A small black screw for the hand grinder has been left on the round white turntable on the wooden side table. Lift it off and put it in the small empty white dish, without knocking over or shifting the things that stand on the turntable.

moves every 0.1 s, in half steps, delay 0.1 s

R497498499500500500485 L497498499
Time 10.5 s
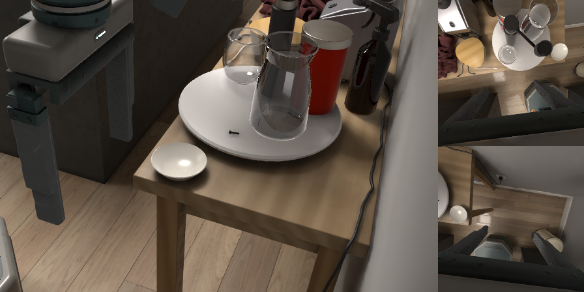C538 R471589351500600500467500406128e395534315 L498580496500600500467500406128e440525558

R502502512
R511508533501498497486
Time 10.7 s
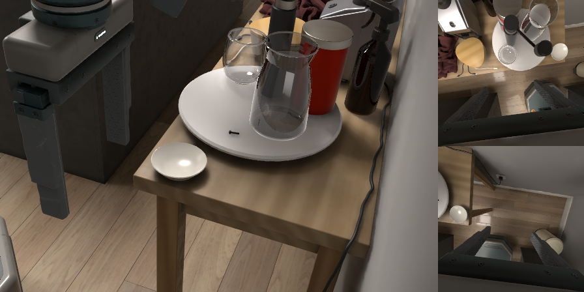C538 R472589351500600500467500406113e395534315 L498580496500600500467500406128e440525558

R524516562499494494500
R536522590499492489485
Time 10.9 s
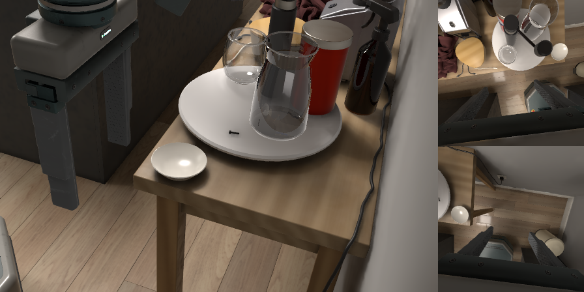C538 R473590355500600500468500405099e396534316 L498580496500600500467500406128e440525558

R544528611498490488500
R547530620498488485486e551516570
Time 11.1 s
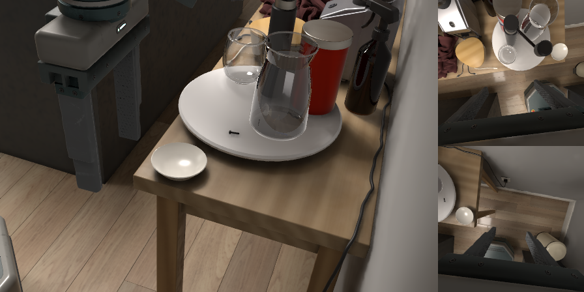C538 R478593365504600499471500404084e402536323 L498580496500600500467500406128e440525558

R547532625497486483500e553512578
R547532625497486483485e546514578
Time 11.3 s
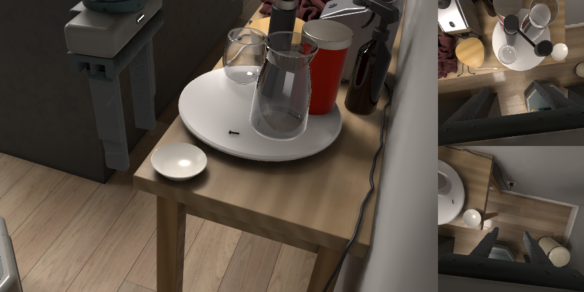C538 R481595374508600499474501403070e404536326 L498580496500600500467500406128e440525558

R547534625497484483500e547522584
R549536624498484480486e546524586
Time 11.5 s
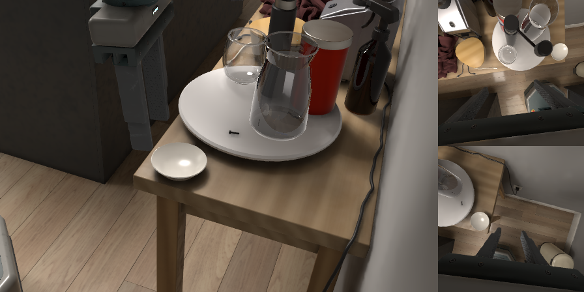C538 R485599385513599498478501402055e408537332 L498580496500600500467500406128e440525558

R549538624498484480500e539522586
R548538622498486480485
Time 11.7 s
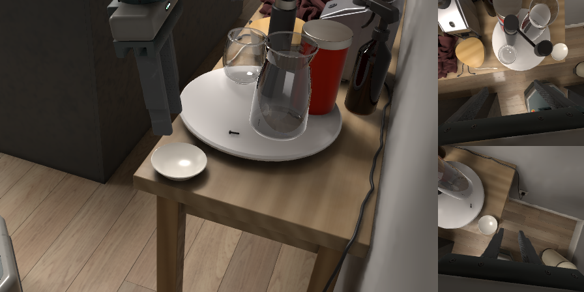C538 R490602396518598498483501401041e412539340 L498580496500600500467500406128e440525558

R545542621499486482500
R547544620497486483500
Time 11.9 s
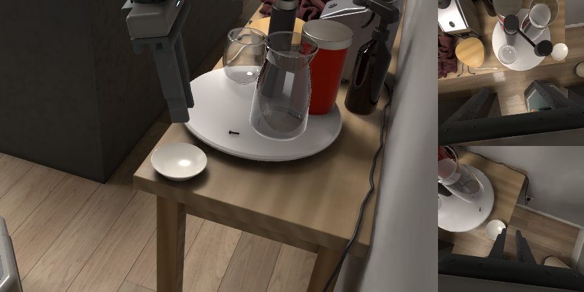C538 R494606406523597498487501401026e415540347 L498581496500600500467500406128e440525558

R549550617497486483500
R550556614498488485500
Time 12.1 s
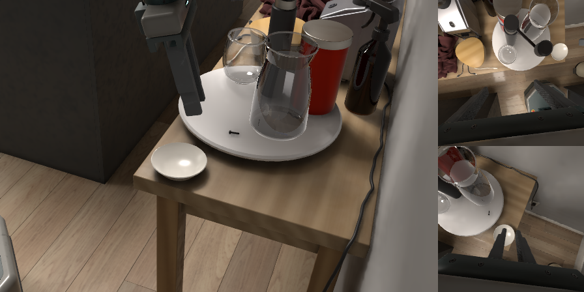C538 R499610417528596498492500400026e418543356 L498580496500600500467500406128e440525558

R548560602500490488500e518544609
R542562584500494491500
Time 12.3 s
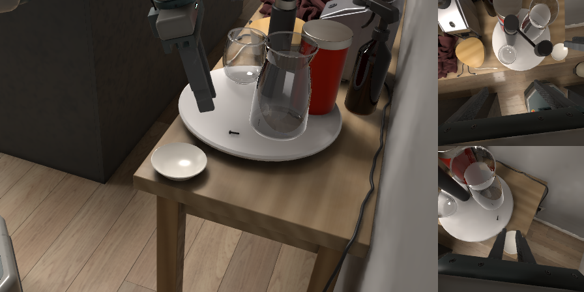C538 R505616429532595499496500400026e422549370 L498580496500600500467500406128e440525558

R536556560
R528548537
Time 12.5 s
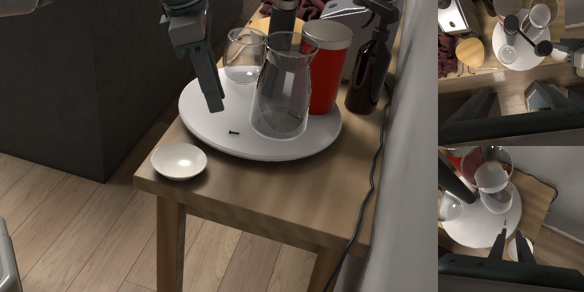C538 R508622436533594499497500400026e422552379 L498580496500600500467500406128e440525558

R518530520
hold
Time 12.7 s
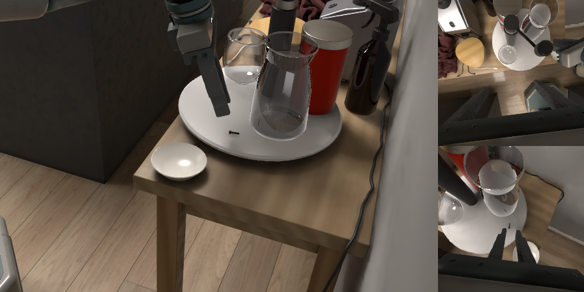C538 R510625438534594499497500400026e422554382 L498580496500600500467500406128e440525558

R500502500 L496496497
hold
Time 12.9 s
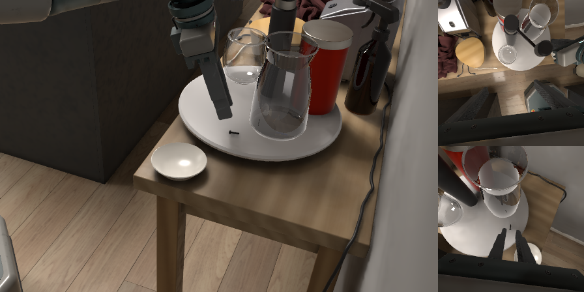C538 R511626438534594499497500400026e422555384 L498580496500600500467500406128e440525558

hold
hold
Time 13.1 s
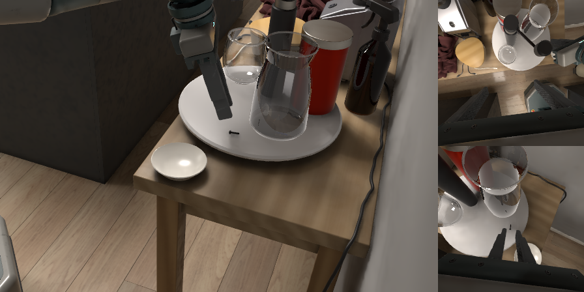C538 R511626438534594499497500400026e422555384 L498580496500600500467500406128e440525558

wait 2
R496496497
hold
R496494497
hold
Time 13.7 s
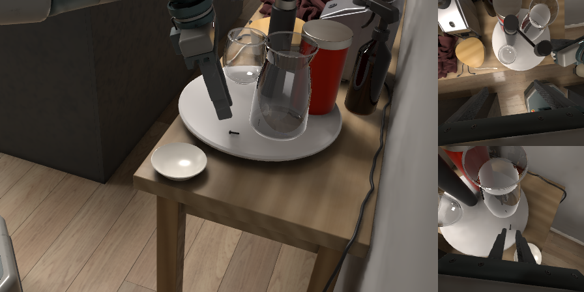C538 R511626438534594499497500400026e422555383 L498580496500600500467500406128e440525558

hold
hold
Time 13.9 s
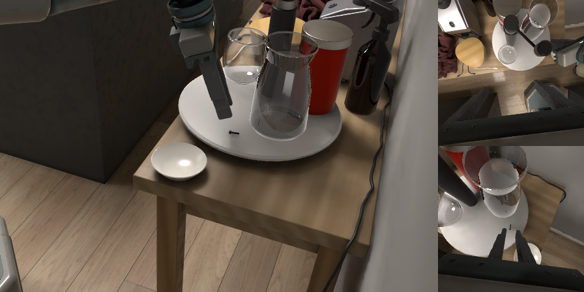C538 R511626438534594499497500400026e422555383 L498580496500600500467500406128e440525558

R504514500500496500500
R512528500500494500500
R514540501500492500500
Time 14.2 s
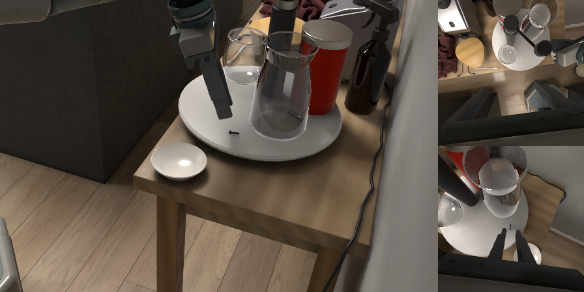C538 R511627438534594499498500400026e422557385 L498580496500600500467500406128e440525558

R514540501500492500500
R512536500
